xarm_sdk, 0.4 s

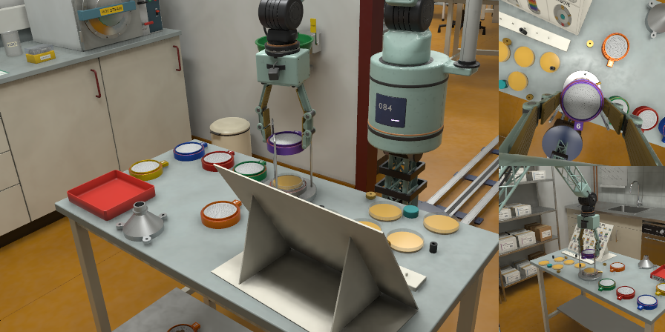R 820 43 181, -1 0 -100, 21 -98 0, 107. Base. Camera 1877 891 756, -66 -62 -44, -66 75 -6
arm.set_servo_cartesian([820.1, 43.5, 181.0, -180.0, 0.5, 12.0])
arm.set_gripper_position(518)
base.move(0.0, 0.0, 0.0)

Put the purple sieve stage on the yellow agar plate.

arm.set_servo_cartesian([820.0, 42.9, 92.1, -180.0, 0.1, 12.2])
arm.set_gripper_position(488)
base.move(-0.1, 0.0, 0.0)
